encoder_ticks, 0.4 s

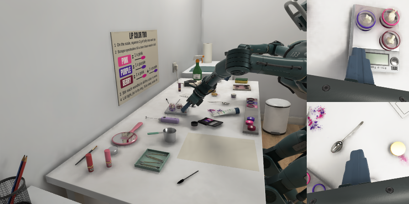R joints 99 75 -92 128 -89 60 10, 425 -213 142, 40 40 -83, 70 -71 -1, 0. L joints 103 23 -124 92 -125 51 90, 613 110 32, 64 0 -76, 0 -100 0, 0. Torso joints 261. Base. Camera 296 1169 458, 40 -86 -32, -91 -41 -5
3173,2903,1004,3505,1037,2730,2157,0,3220,2309,636,3092,631,2626,3067,0,261,0,0,2048

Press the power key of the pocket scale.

3173,2902,1004,3503,1037,2730,2156,0,3245,2312,658,3025,751,2537,2839,46,261,0,0,2048
